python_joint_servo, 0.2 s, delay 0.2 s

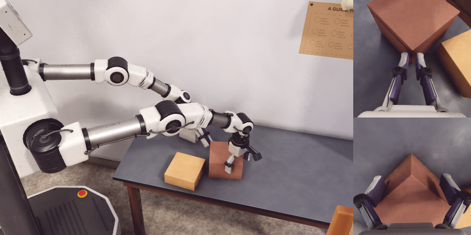R joints 96 7 35 -1 -61 -108, 735 -324 61, 0 0 -100, -98 -20 0, 95. L joints 93 -22 42 75 -45 68, 701 -154 70, 16 -78 -60, -98 -20 0, 12. Torso joints 414. Camera 30 -1159 1170, 36 69 -62, 88 -48 -2
right.servo_j([1.682, 0.117, 0.608, -0.012, -1.070, -1.882])
right.gripper.move(0.095)
left.servo_j([1.615, -0.377, 0.729, 1.312, -0.779, 1.192])
left.gripper.move(0.012)
torso.move(0.414)

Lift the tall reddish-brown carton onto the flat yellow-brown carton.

right.servo_j([1.704, 0.092, 0.666, -0.013, -1.032, -1.858])
